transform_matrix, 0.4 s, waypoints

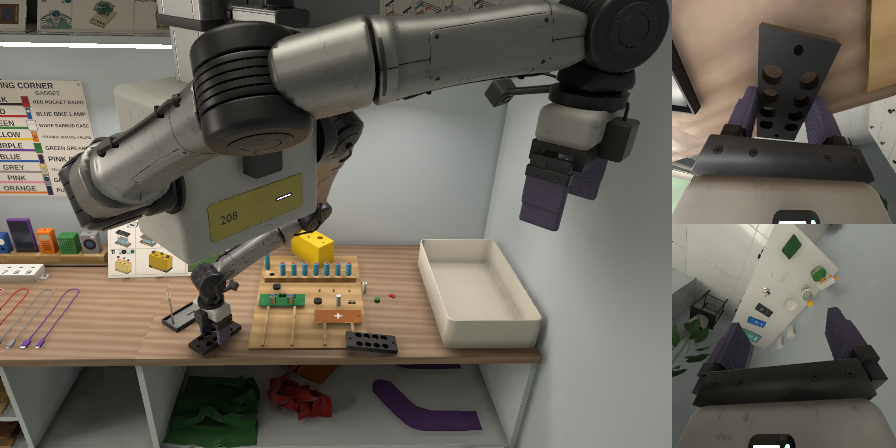R 579 31 723, 0 0 -100, 0 100 0, 94. L -233 66 32, 0 0 -100, 99 14 0, 59. Base. Camera 735 -486 944, -60 64 -47, 72 69 2
right matrix: -1.000 0.000 0.000 0.579 0.000 1.000 0.001 0.031 0.000 0.001 -1.000 0.723; gripper: 0.094
left matrix: -0.142 0.990 0.000 -0.233 0.990 0.142 0.003 0.066 0.003 0.000 -1.000 0.032; gripper: 0.059
base: 0.000 0.000 0.000

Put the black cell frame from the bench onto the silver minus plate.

left matrix: -0.126 0.992 -0.001 -0.333 0.992 0.126 0.002 0.073 0.002 0.000 -1.000 0.143; gripper: 0.049
